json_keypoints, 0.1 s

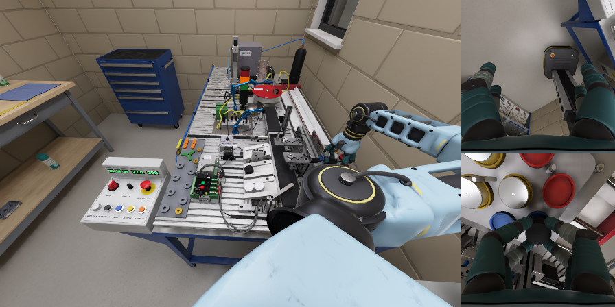R 96 -651 98, 0 0 -100, -95 32 0, 15, tips 19 -15 130, 19 17 131, -19 15 130, -19 -14 130. L 378 300 305, 0 0 -100, 0 -100 0, 112, tips 19 66 131, 19 -66 131, -19 -66 131, -19 66 131. Base. Head -46 46. Camera 107 -59 572, 49 -50 -72, -72 -70 0
{"right": {"points": [96.1, -651.0, 218.0, 113.1, -656.2, 98.0, 79.8, -644.9, 97.9], "thumb": [19.1, -14.8, 130.4], "index": [18.6, 16.5, 130.7], "middle": [-18.6, 15.2, 130.2], "ring": [-18.6, -13.9, 130.3]}, "left": {"points": [378.7, 299.8, 424.5, 378.5, 234.1, 304.4, 378.5, 365.8, 304.6], "thumb": [18.6, 66.1, 131.0], "index": [18.6, -66.1, 131.0], "middle": [-18.6, -66.1, 131.0], "ring": [-18.6, 66.1, 131.0]}, "base": [0.0, 0.0, 0.000], "head": [-0.799, 0.800]}

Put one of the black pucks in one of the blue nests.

{"right": {"points": [95.9, -650.6, 217.4, 106.1, -653.8, 97.5, 86.7, -647.2, 97.4], "thumb": [18.1, -6.8, 127.4], "index": [18.6, 2.5, 125.8], "middle": [-18.6, 4.1, 126.2], "ring": [-18.6, -3.9, 126.3]}, "left": {"points": [378.7, 299.9, 424.5, 378.5, 234.1, 304.4, 378.5, 365.8, 304.5]}}
